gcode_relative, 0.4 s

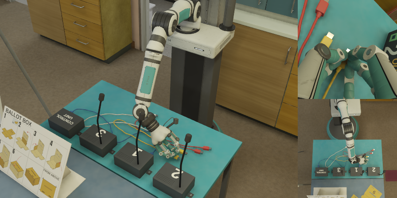R 661 280 812, -1 74 -67, 95 -20 -23, 10, tips 0 -11 143, 11 -2 143, 4 8 142, -8 17 144, -16 -8 144. Base. Camera 1689 801 2053, -65 -42 -63, -54 84 -1

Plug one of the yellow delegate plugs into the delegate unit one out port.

G91 G1 X-0.5 Y-0.1 Z-7.0 A0.0 B0.0 C0.0 S0.0
M100 (thumb) 0.0 -3.9 1.7
M100 (index) 4.7 -1.5 3.4
M100 (middle) 2.9 5.0 3.9
M100 (ring) -2.8 3.9 3.3
M100 (little) -4.9 -1.5 3.5
